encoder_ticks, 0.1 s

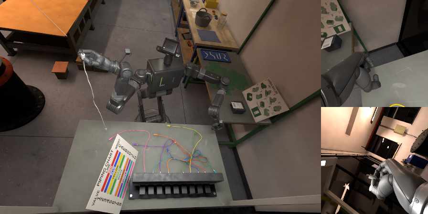R joints 85 48 -5 111 -46 -81 92, 244 -575 1615, 54 -72 43, -83 -52 18, 2, tips 18 34 106, 18 57 108, 6 45 63, -10 43 55, -23 42 50. L joints 90 50 -100 100 52 -86 138, 545 305 964, 31 -20 -93, -25 -96 12, 14, tips 17 -27 106, 17 -68 108, 6 -44 74, -10 -41 66, -21 -39 60. Torso joints 333. Base. Camera 827 -514 2057, -48 32 -81, 36 92 15
3011,2599,1996,3306,1524,1124,3094,2,18,34,106,18,57,108,6,45,63,-10,43,55,-23,42,50,3074,2620,912,3190,2644,1072,3621,14,17,-27,106,17,-68,108,6,-44,74,-10,-41,66,-21,-39,60,333,0,0,2048

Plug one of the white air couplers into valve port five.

3013,2597,1994,3306,1523,1124,3093,0,18,40,103,20,50,104,6,45,63,-11,43,55,-22,41,50,3074,2621,912,3189,2644,1074,3619,14,17,-26,106,17,-68,108,6,-44,73,-10,-40,65,-21,-39,59,333,1,3,2048
